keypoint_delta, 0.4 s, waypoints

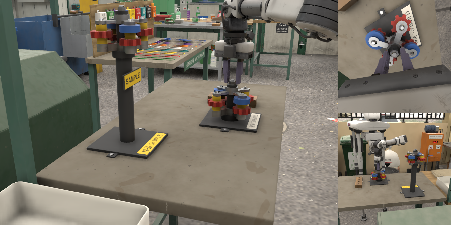R 202 274 1114, 0 100 0, 85 0 -53, 28. Base. Camera 1265, 0 33 94, 100 0 0

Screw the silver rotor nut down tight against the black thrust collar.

R500500500516500490485500511 B500500500
